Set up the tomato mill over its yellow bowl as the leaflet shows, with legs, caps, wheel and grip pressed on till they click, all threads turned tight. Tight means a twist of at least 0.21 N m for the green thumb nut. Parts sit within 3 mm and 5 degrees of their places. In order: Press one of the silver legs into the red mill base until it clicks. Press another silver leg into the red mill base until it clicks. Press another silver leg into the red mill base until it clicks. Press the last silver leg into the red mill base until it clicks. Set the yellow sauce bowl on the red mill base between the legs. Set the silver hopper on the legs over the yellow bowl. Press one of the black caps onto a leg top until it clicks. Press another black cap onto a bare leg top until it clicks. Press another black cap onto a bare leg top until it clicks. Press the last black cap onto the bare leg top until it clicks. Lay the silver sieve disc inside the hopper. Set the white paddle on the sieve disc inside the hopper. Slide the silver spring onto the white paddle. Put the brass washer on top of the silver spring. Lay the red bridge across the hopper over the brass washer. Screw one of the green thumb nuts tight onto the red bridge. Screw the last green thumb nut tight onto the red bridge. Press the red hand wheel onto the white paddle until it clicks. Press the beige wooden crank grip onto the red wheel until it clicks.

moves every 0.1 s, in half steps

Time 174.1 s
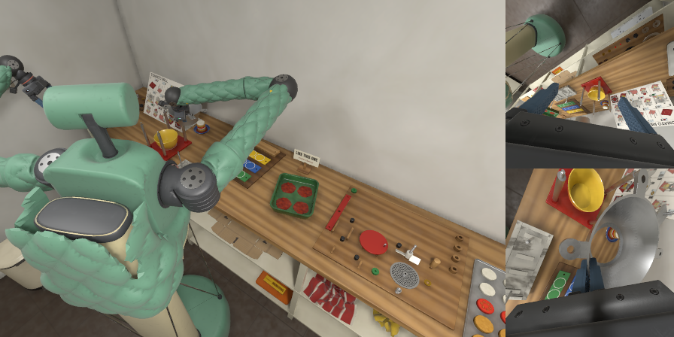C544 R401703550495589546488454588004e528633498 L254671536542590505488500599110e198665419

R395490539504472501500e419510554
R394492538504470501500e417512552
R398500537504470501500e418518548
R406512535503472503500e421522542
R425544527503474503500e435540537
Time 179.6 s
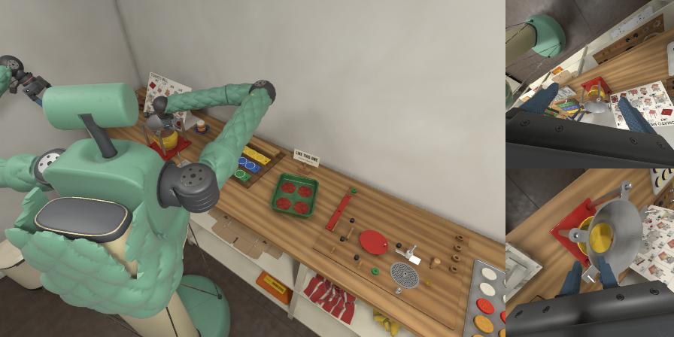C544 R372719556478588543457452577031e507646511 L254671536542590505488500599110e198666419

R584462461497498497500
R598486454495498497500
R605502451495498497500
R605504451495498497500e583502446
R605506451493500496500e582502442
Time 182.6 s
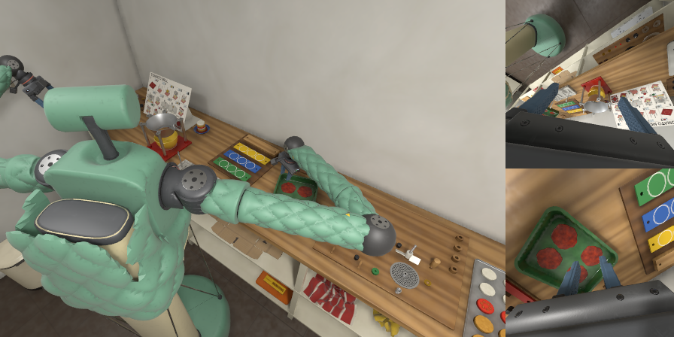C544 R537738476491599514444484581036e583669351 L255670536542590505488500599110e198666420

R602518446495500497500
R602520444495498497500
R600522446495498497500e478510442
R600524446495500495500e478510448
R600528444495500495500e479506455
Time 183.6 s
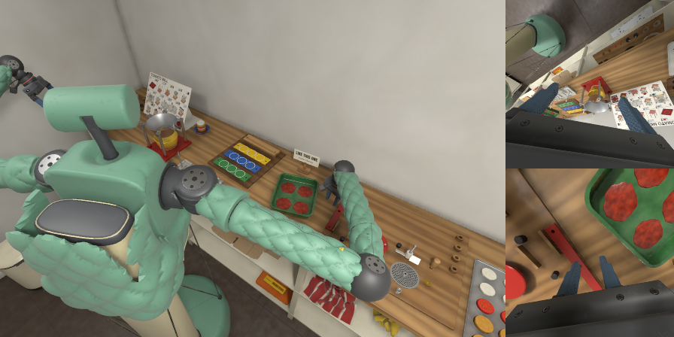C544 R590752447497600504441494581036e570674323 L255671536542590505488500599110e198665420

R595530447495500497500e494496489
R593532447495500495500e497498495
R582530454e498500498
R565524463497498497500e502498502
R544516475e503498505
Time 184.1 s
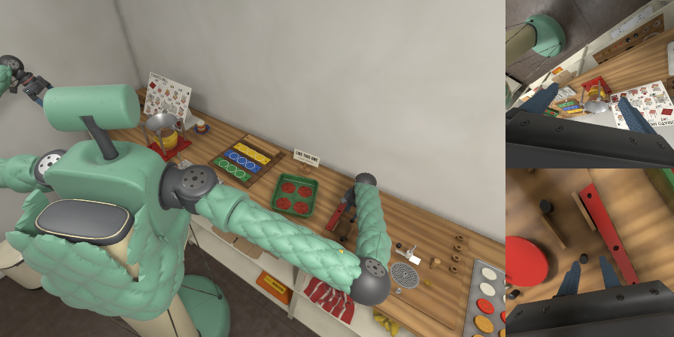C544 R611760435499600500440499580036e569673321 L255670536542591505488500599110e198665420

R526508483498500498500
R512502490
hold
hold
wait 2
R498498500
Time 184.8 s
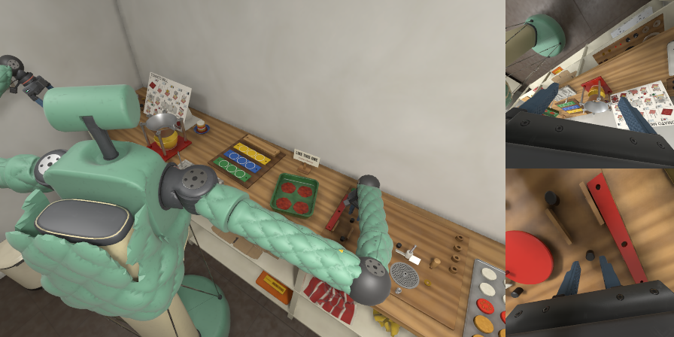C544 R614761434500600500441500580036e569673321 L255670536542591505488500599110e198665420

R496498501
hold
hold
hold
R498510498
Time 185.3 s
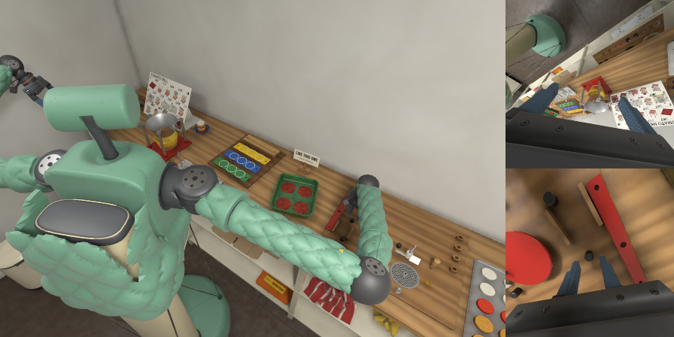C544 R613761434500600500441500580036e569673321 L255670536542591505488500599110e198665420

R500524498
R500534498
R500538498e507504514
R500530498e506506511
R498518498e504506509
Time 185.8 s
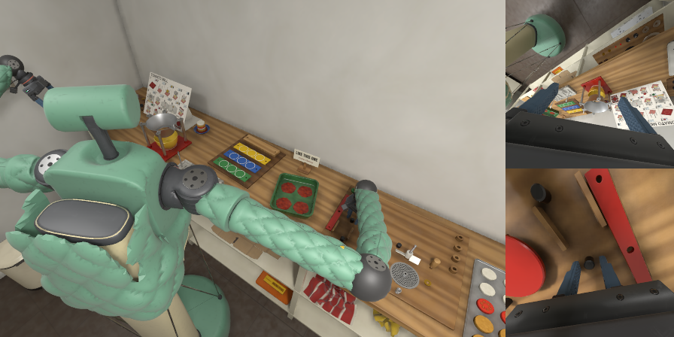C544 R613769434499600500441500580036e571673323 L255671536542591505488500599110e198665420

R498508498e502500502
hold
hold
R498496500500500500464
hold
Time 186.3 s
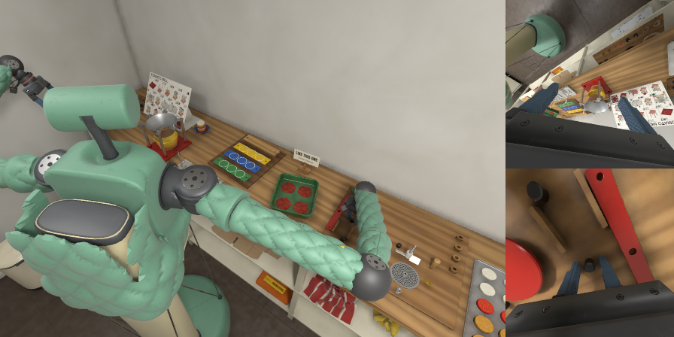C544 R613771434500600500441500580036e571674324 L255670536542591505488500599110e198665420

hold
R500498498
hold
hold
hold
R498484498
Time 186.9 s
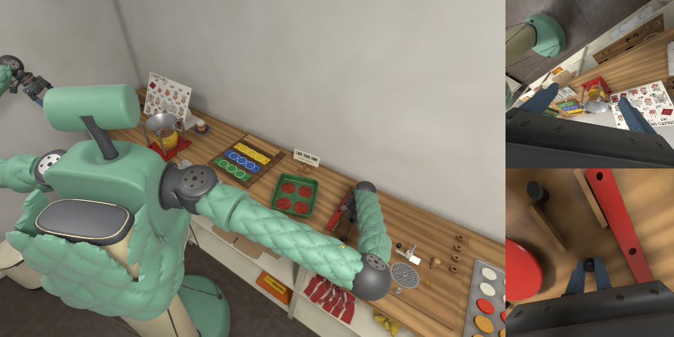C544 R613771434500600500441500580018e571673324 L255670536542591505488500599110e198665420

R498466500
R489444504e494498489
R477430513e497500495
R451436530500498500500e502498502
R426450548e510496519
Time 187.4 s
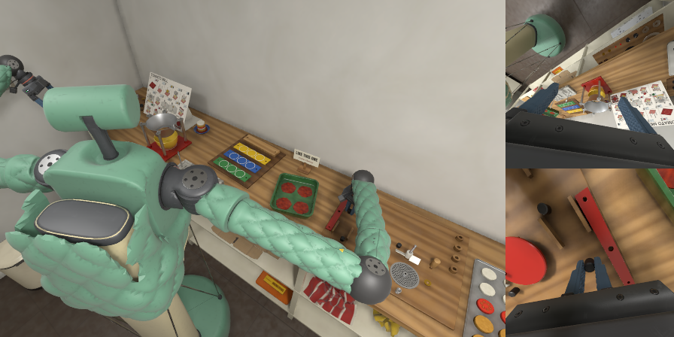C544 R606757439500600500440500580018e570673322 L255670535542591505488500599110e198665420

R412460559e516494528
R407464560e519494535
R410470558e520498539
R408470558500498500500e523496546
R405472559e527492557
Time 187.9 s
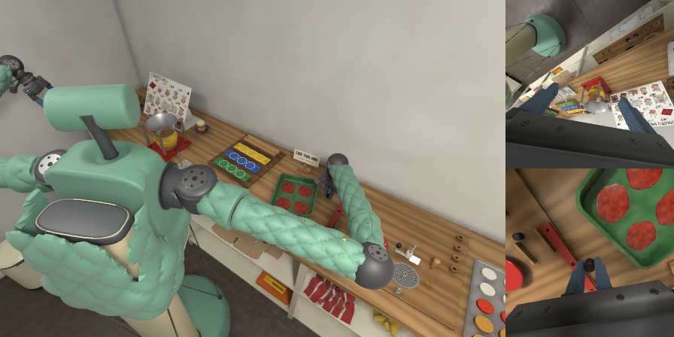C544 R584749454500600500439500580018e574672330 L255671536542591505488500599110e198665420

R407474560e528490559
R407474560e528490568
R407474560500498502500e529490574
R407474560
R407476560
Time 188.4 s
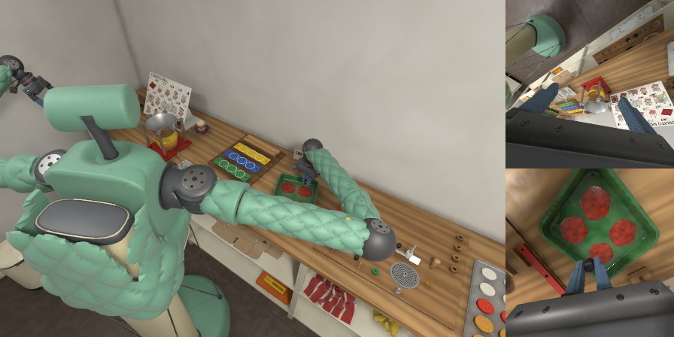C544 R560743470500600499439501579018e581669348 L255671536542591505488500599110e198665420

R410476558
R410478558502498500500
R407478560
R407480560
R407482562500498502500
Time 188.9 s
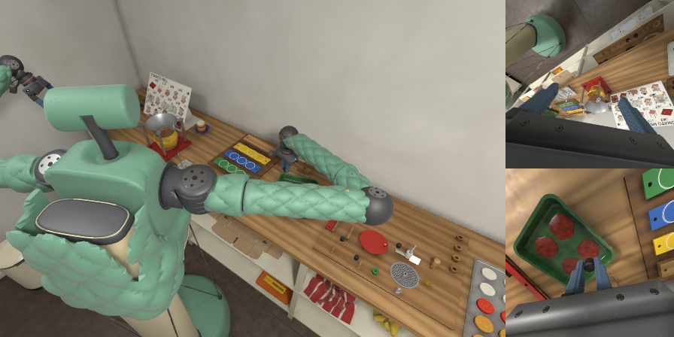C544 R535737487500600500438500578018e587664373 L255671536542591505488500599110e198666420

R407482560e504476622
R407480560e500472625
R410480558e496472624
R410480558e486472630
R407480560502498500500e480472633
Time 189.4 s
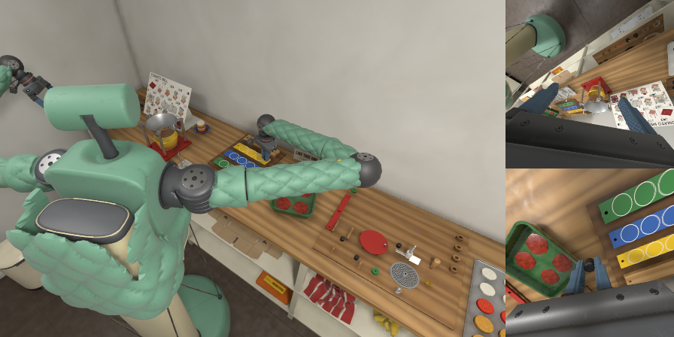C544 R508732505500600500437500578018e587657405 L254671536542591505488500599110e198666420

R407480560e474474631
R407482560e468476630
R409482560500498502500e462476627
R410482558e455478623
R410480558
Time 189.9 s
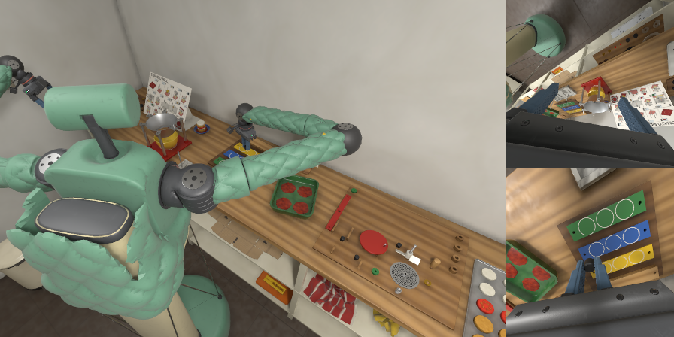C544 R483728522500600499436500577018e578650437 L254671536542590505488500599110e198666419

R410480558
R410480558502498500500
R410482558e436482609
R409482560e430480606
R412482559e427484599
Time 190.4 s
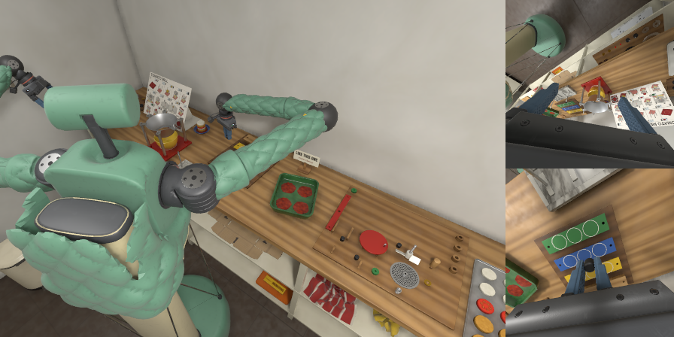C544 R458724538500600500436500576018e563645465 L254671536542590505488500599110e198666419

R410480558
R410480558500498500500
R410482558
R410480558e412490583
R408480558502498500500
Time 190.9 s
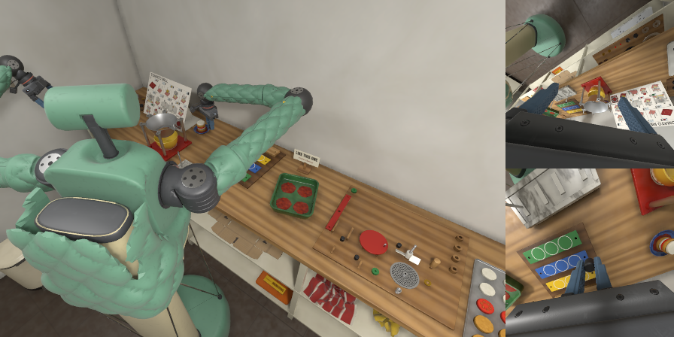C544 R436720553500600499435501576018e542642488 L254671536542591505488500599110e198666419

R410480558
R410484558
R409484560e402502567
R409486560e396500564
R410486558502498502500e395504559
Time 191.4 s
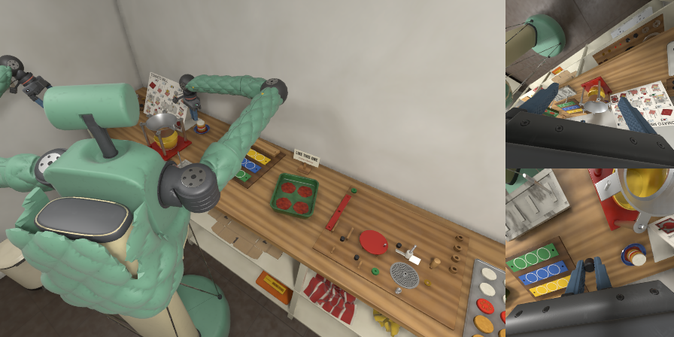C544 R409716571500600499434501575018e519640505 L254671536542590505488500599110e198666419

R410488558
R409488560
R409490560
R407494560502498500500
R410496558
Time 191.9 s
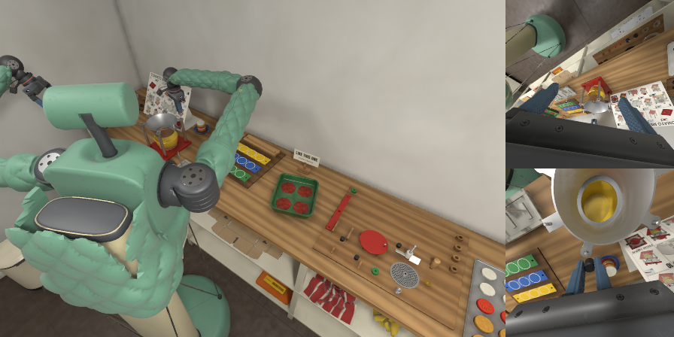C544 R384714588499600499433500574018e492642517 L254671536542590505488500599110e198666419

R407496560
R409494560
R414496557502498500500
R424502551
R436508541
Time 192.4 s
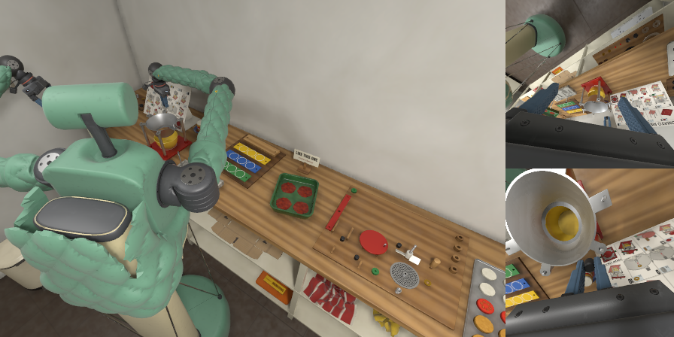C544 R362714602499600499432500574018e462647523 L254671536542590505488500599110e198666419

R460512526
R481514512
R499508504
hold
hold
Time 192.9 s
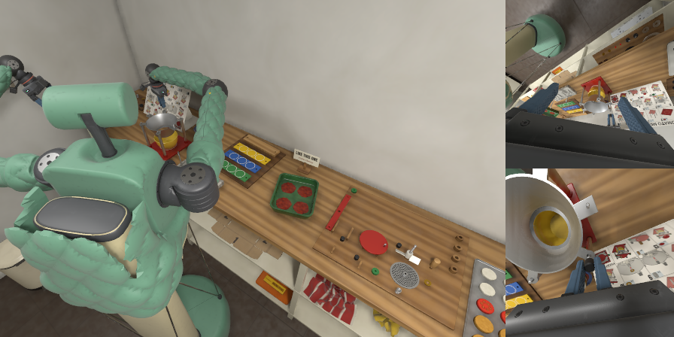C544 R356717607499600500432500574018e454650524 L255671536542591505488500599110e198665419

hold
hold
R500498498
R502500498
R503504497
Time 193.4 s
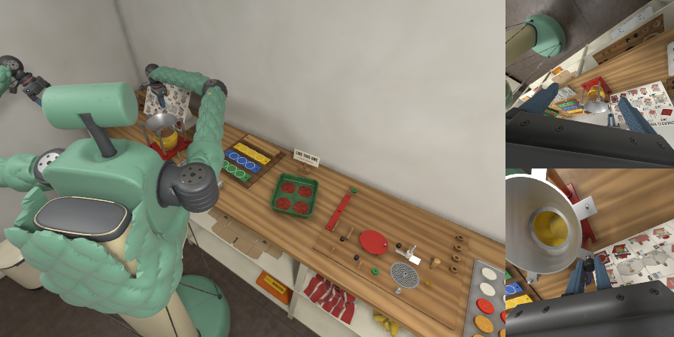C544 R356718607499600500432500574018e453650524 L254671536542590505488500599110e198666419

R503508497
R503508497
R503508497
R501508496
R501508496
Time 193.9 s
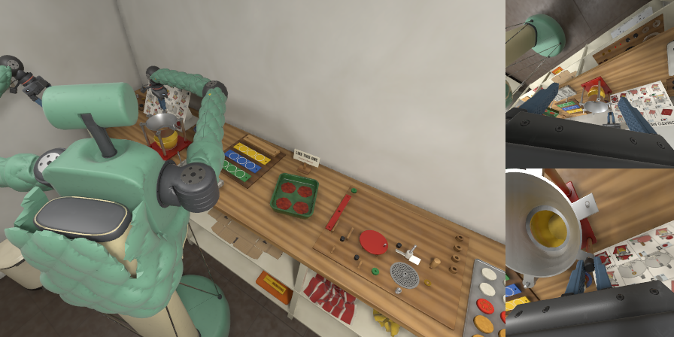C544 R356721607499600500432500574018e453652524 L254671536542590505488500599110e198666419

R503506497
R503502497
R503502497
R501502496
R501506496
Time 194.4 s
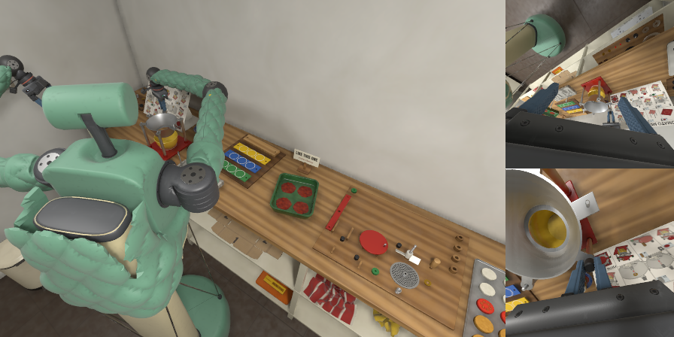C544 R356722607499600500432500574018e453652524 L255671536542590505488500599110e198665419

R500510498
R500510498
R501506496
hold
R501496496
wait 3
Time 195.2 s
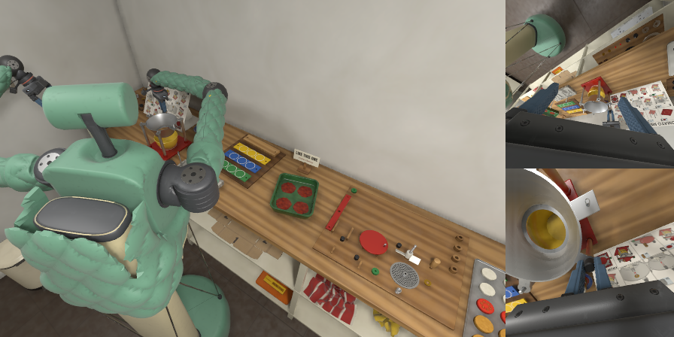C544 R356724607500600500432500574018e453653524 L254671536542590505488500599110e198666419

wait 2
R500504498500500500500
R500510498
R500518498
R500522498
R500524498
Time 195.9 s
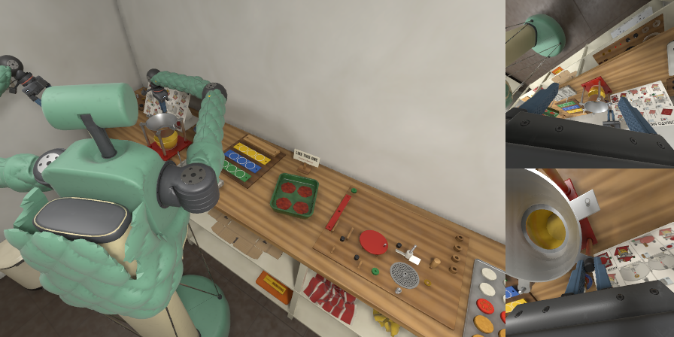C544 R356724607500600500432500574018e453654524 L255670535542590505488500599110e198665419

hold
hold
R500510498
R500502498500500500518
R500498498
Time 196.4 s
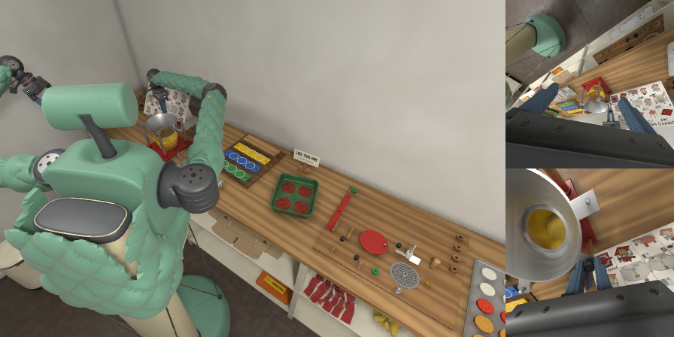C544 R356725607500600500432500574018e452654524 L254671536542590505488500599110e198665420

hold
hold
hold
hold
hold
